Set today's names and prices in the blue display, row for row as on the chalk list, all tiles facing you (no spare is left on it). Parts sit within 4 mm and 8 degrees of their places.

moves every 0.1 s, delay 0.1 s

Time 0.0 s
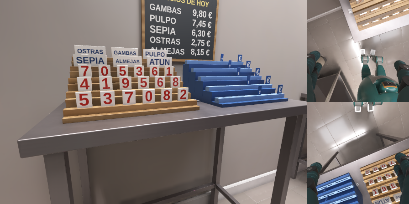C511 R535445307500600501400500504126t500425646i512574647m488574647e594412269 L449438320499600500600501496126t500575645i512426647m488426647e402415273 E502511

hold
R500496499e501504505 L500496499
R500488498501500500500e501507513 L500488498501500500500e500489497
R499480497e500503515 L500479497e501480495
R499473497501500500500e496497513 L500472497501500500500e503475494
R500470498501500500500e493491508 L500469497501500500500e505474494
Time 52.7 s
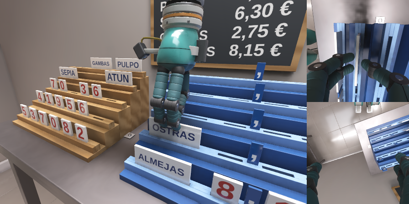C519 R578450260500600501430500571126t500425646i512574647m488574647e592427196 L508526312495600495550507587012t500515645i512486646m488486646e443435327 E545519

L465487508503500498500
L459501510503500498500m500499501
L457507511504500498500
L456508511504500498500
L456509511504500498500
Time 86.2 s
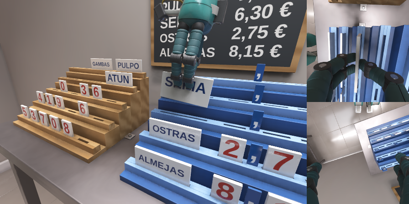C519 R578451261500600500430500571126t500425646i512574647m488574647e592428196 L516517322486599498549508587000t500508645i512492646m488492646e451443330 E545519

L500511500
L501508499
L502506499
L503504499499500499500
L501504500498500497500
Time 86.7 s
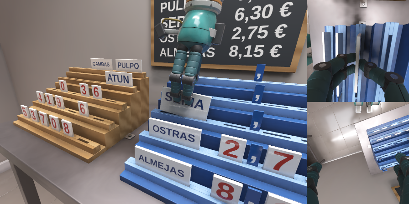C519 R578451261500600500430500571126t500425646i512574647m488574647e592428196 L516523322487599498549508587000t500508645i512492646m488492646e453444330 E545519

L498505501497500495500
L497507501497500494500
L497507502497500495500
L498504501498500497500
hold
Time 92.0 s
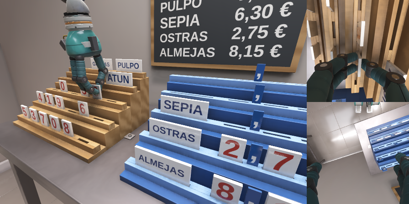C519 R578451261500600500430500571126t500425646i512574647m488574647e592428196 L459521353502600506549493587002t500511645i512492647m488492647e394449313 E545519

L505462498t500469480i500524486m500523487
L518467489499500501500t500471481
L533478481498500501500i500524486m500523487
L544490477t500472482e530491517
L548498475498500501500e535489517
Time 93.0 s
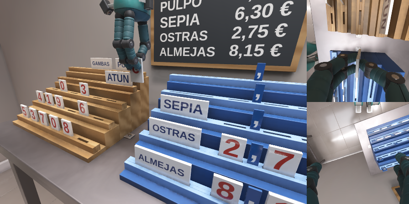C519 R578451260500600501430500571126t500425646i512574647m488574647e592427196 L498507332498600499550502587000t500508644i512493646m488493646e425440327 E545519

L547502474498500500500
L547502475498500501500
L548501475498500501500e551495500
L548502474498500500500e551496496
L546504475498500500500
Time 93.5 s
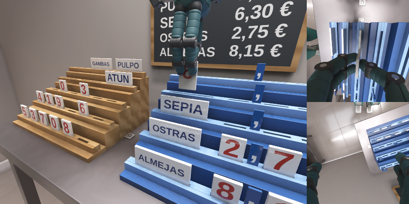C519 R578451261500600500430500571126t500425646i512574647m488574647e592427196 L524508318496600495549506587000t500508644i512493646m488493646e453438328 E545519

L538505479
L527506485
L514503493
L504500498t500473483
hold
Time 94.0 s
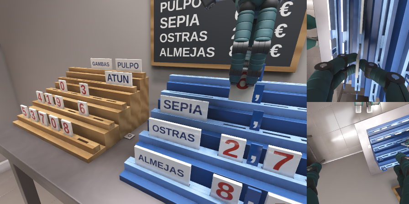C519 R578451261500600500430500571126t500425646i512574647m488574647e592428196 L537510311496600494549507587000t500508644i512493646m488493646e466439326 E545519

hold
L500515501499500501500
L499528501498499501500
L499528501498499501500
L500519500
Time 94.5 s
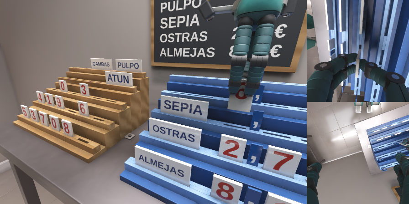C519 R578451261500600500430500571126t500425646i512574647m488574647e592428196 L537517311495600492549509587000t500508644i512493646m488493646e468444327 E545519

L500514500
L500511500
L500511500
L500510500
L500506500
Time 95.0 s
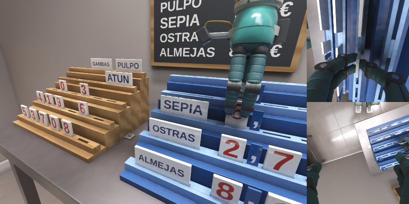C519 R578451261500600501430500571126t500425646i512574647m488574647e592428196 L537525311495600492549510587000t500508644i512493646m488493646e469447328 E545519

hold
hold
L500501500t500479488i500519490m500518490
Lt500493497i500507497m500507497
Lt500501500i500499500m500499500
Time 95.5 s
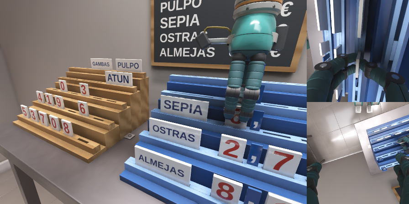C519 R578451261500600501430500571126t500425646i512574647m488574647e592428196 L537526311495600492549510587000t500509644i512493646m488493646e469447328 E545519

Lt500502500i500498500m500498500
Lt500503500i500497500m500497500
Lt500503500i500497500m500497500
hold
L500498500i500496500m500497500
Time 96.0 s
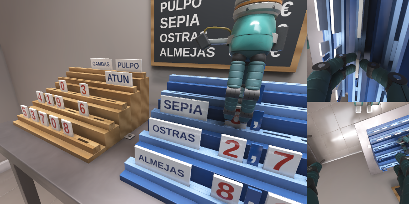C519 R578451261500600500430500571126t500425646i512574647m488574647e592428196 L537526311495600492549510587007t500513645i512489647m488489646e469447328 E545519

L500487500m500497500
L498474501t500501501
L489468506501500500500t500502501
L479469511502500499500e474481500
L468480517502500499500
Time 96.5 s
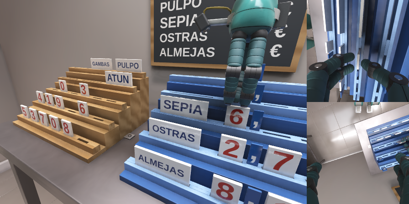C519 R578451261500600501430500571126t500425646i512574647m488574647e592428196 L532513313496600494549508587012t500515645i512486647m488486646e462441328 E545519

L459492522502501499500
L455498525503501499500
L455500525503500499500
L456501524502500499500
L456501524502500499500
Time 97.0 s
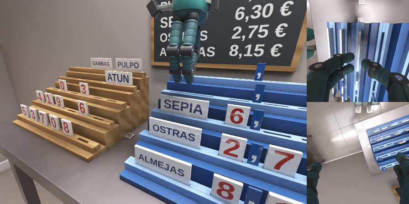C519 R578451261500600501430500571126t500425646i512574647m488574647e592427196 L509511326498600498549503587012t500515645i512486647m488486646e436441329 E545519

L456501524502500499500e455503492
L455501524502500499500e455504489
L456501524503500499500e456505487
L456501524503500499500
L456500524503500499500
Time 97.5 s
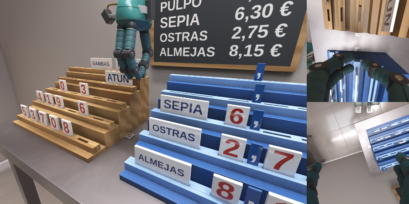C519 R578451260500600501430500571126t500425646i512574647m488574647e592427196 L487512338501600502549498587012t500515645i512486647m488486646e411444323 E545519

L456501524
L456501525502500500500
L456500525503501499500
L455500524503501499500
L457501523503500499500
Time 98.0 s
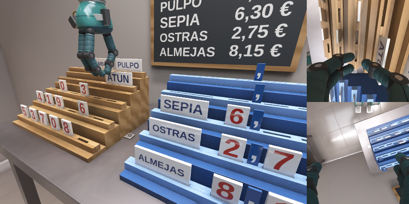C519 R578451261500600501430500571126t500425646i512574647m488574647e592427196 L462512352503600506550493586012t500515645i512486647m488486646e393448313 E545519

L464501520
L473500515
L486500508
L495500503
hold
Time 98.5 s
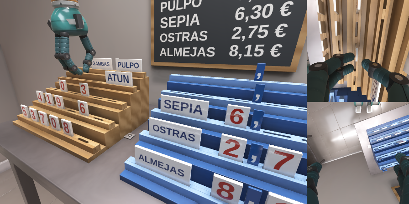C519 R578451261500600501430500571126t500425646i512574647m488574647e592428196 L448512359504600508550491586012t500515645i512486647m488486646e388449308 E545519

hold
L501515500
L501529500
L501530500
L500523500t500496500i500504500m500504500
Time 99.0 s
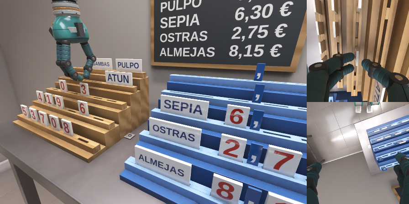C519 R578451261500600500430500571126t500425646i512574647m488574647e592428196 L448520360503600508550491586012t500515645i512486647m488486646e389449309 E545519

L500513500t500495500i500505500
L500506500t500495500i500505500m500505500
Lt500495500i500506500m500505500
L500499500t500495500i500506500m500505500
L500489500497500501500t500499499i500501499m500501499
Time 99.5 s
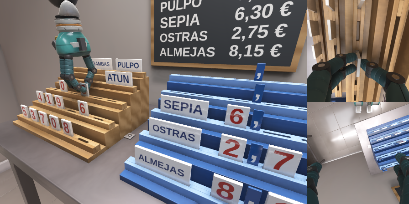C519 R578451261500600501430500571126t500425646i512574647m488574647e592427196 L448525360503600508550491586002t500510646i512491648m488491647e389450309 E545519

L500478501495500502500t500488494i500509495m500509496
L501468500497500502500t500477486i500518490m500517491
L504462498t500470480i500524486m500523487
L517467490499500501500i500523487m500523487
L531478483t500472482i500524487
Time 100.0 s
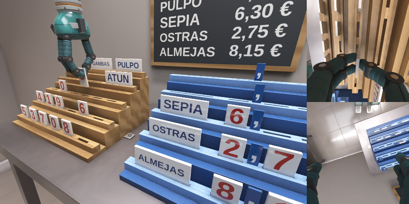C519 R578451261500600500430500571126t500425646i512574647m488574647e592427196 L449510359501600504550496587000t500508644i512492646m488492646e391448311 E545519

L540489478499500501500
L544497476498500501500
L545501475e527492516
L545501475
L545500476499500500500
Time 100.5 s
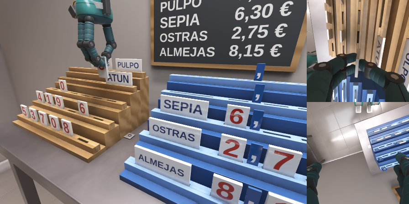C519 R578451260500600501430500571126t500425646i512574647m488574647e592427196 L474506345500600502550499587000t500508644i512492646m488492646e404445319 E545519

L544502476498500501500
L545501476498500500500
L545501476498500500500e540490512
L544501475
L544500475499500500500
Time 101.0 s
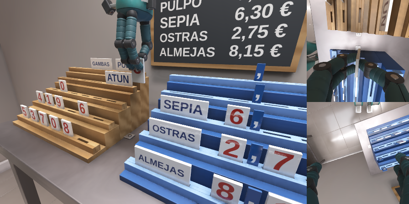C519 R578451261500600500430500571126t500425646i512574647m488574647e592428196 L499507332498600499550502587000t500508644i512492646m488492646e426440327 E545519

L545500476499500500500
L545501476498500500500
L545501476
L544500476499500500500e547495497
L544500475499500501500
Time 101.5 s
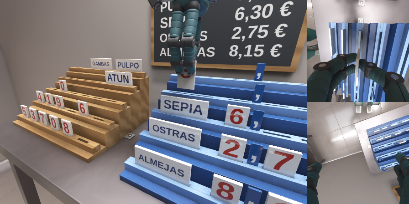C519 R578451261500600500430500571126t500425646i512574647m488574647e592427196 L523507318497600497550504587000t500508644i512492646m488492646e451438328 E545519

L544501476499500501500
L545502476498500500500
L543504476
L536505480
L527505485
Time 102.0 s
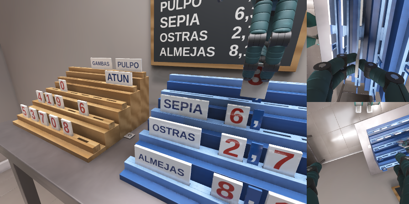C519 R578451261500600500430500571126t500425646i512574647m488574647e592427196 L546509305496600495550507587000t500508644i512492646m488492646e476439323 E545519

L514503492
L504501498
hold
Lt500473483m500524487
L500503500
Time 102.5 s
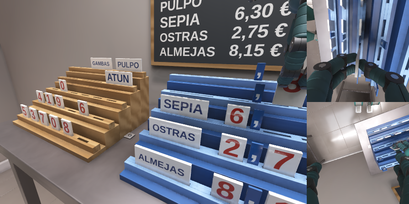C519 R578450261500600501430500571126t500425646i512574647m488574647e592427196 L550509303496600495550506586000t500508644i512492646m488492646e480440321 E545519

L500515500499499500500
L499527501499497500500
L499526502
L500519501
L500514500e503504499
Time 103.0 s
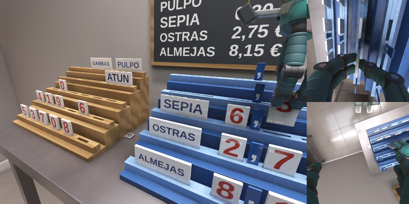C519 R578451261500600500430500571126t500425646i512574647m488574647e592427196 L550520304497600494548507588000t500508644i512492646m488492646e481445323 E545519

L500512500
L500510500
L500512500
L500506500
hold
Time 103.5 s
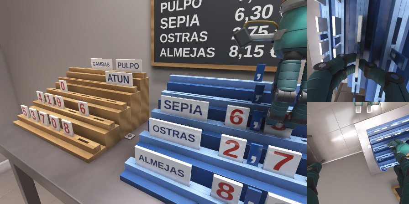C519 R578451261500600500430500571126t500425646i512574647m488574647e592428196 L550526304497600493548507588000t500508644i512492646m488492646e481448323 E545519

hold
hold
L500501500t500479489i500519491m500519491
Lt500493497i500507498m500507498
L500501500t500501500i500499500m500499500
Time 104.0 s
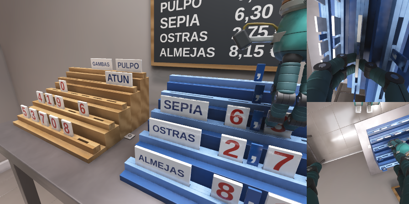C519 R578451261500600501430500571126t500425646i512574647m488574647e592428196 L550526304497600494548507588000t500508644i512492646m488492646e481448323 E545519

Lt500502500i500498500m500498500
Lt500503499i500497499m500497499
Lt500503499i500497499m500497499
hold
L500498500t500502500i500497500m500498500
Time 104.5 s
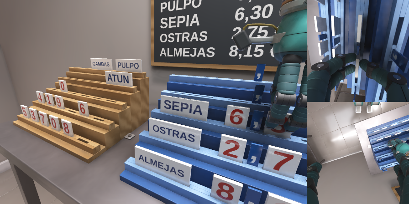C519 R578451261500600500430500571126t500425646i512574647m488574647e592428196 L550526304497600494548507588006t500512644i512489646m488488646e481448323 E545519

L500487500t500502501i500498501m500498501
L499474501t500502501i500498501
L490468505t500502501
L479469511501500500500
L466480518502501500500
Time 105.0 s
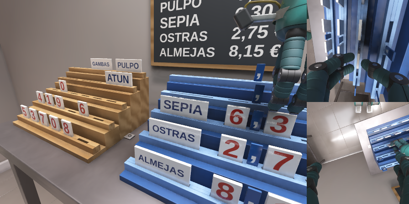C519 R578451260500600501430500571126t500425646i512574647m488574647e592428196 L547515305497600494547507588011t500514645i512486647m488486646e475441324 E545519

L457491524
L453499526501500499500
L452501527502500499500e449497509
L452501526e450498505
L453500525501500500500e450501502
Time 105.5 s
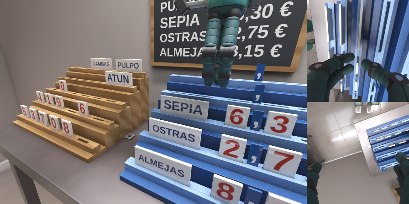C519 R578451261500600500430500571126t500425646i512574647m488574647e592428196 L523511318498600497548503588012t500515645i512486647m488486646e448439329 E545519

L453499526502500500500
L452501526502501500500
L452502526
L453501526501500499500
L453500526502500499500
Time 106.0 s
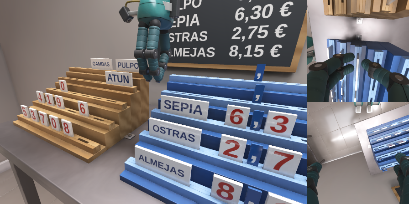C519 R578451261500600501430500571126t500425646i512574647m488574647e592428196 L497512333499600500549501587012t500515645i512486647m488486646e421443327 E545519

L452500526502500500500
L452500526502500500500
L453501526502500499500
L453501526
L453500526502501500500
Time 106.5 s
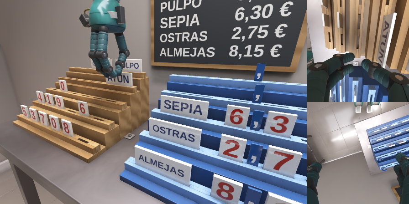C519 R578451261500600501430500571126t500425646i512574647m488574647e592428196 L468512348502600503549497587012t500515645i512486647m488486646e399447317 E545519

L453500526502501500500
L453501526502500500500
L453501526502500499500
L453501526502500499500e483508485
L453500526502500500500
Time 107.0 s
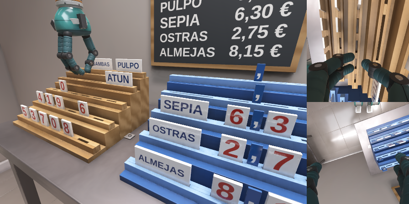C519 R578451261500600501430500571126t500425646i512574647m488574647e592428196 L444512361503600506550494587012t500515645i512486647m488486646e387450307 E545519

L455500525502500500500
L462500521
L472500516
L485500508
hold
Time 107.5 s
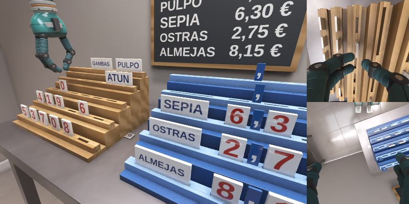C519 R578451261500600501430500571126t500425646i512574647m488574647e592427196 L424512372503600507550492586012t500515645i512486647m488486646e384451304 E545519

L500500500
hold
L501503500
L501515501
L500527501
